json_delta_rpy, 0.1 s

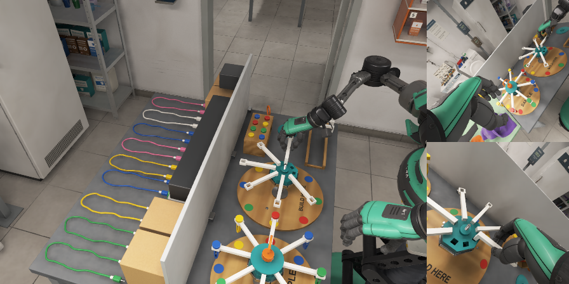R 457 -137 161, 5 -1 -100, 99 9 5, 6, tips 15 37 124, 23 59 125, 6 58 126, -10 43 56, -22 42 51. L 267 355 417, 0 0 -100, -94 35 0, 46, tips 15 -16 125, 21 -77 126, 4 -77 125, -12 -78 122, -28 -80 109. Base. Camera 451 790 1023, 22 -70 -68, -96 -29 -1

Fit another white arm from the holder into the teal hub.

{"right": {"position": {"x": 0.2, "y": -0.3, "z": -3.0}, "grip": 0.00}}
